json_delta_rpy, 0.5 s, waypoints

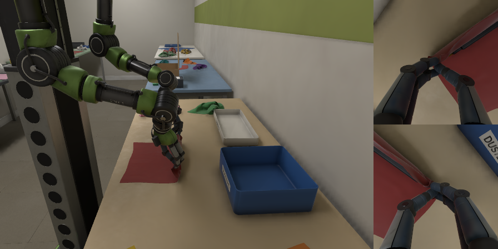R 402 -101 61, 33 8 -94, 81 -54 24, 0, tips 0 -4 144, 12 -1 145, -12 3 146. L 347 128 60, 33 8 -94, -48 -84 -24, 0, tips 0 5 144, 12 -2 146, -12 3 144. Base. Camera 567 -796 524, -17 90 -40, 98 18 0

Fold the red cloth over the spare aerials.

{"right": {"position": {"x": -29.1, "y": -7.4, "z": -11.4}, "rotation": {"roll": 1.7, "pitch": -6.8, "yaw": 0.0}, "thumb": {"thumb_x": 0.0, "thumb_y": 24.1, "thumb_z": -15.5}, "index": {"index_x": 0.0, "index_y": -15.9, "index_z": -10.4}, "middle": {"middle_x": 0.0, "middle_y": -20.5, "middle_z": -11.7}}, "left": {"position": {"x": -28.7, "y": -6.1, "z": -11.3}, "rotation": {"roll": 1.7, "pitch": -6.8, "yaw": 0.0}, "thumb": {"thumb_x": 0.0, "thumb_y": -26.8, "thumb_z": -17.1}, "index": {"index_x": 0.0, "index_y": 21.8, "index_z": -11.8}, "middle": {"middle_x": 0.0, "middle_y": 16.0, "middle_z": -10.3}}}
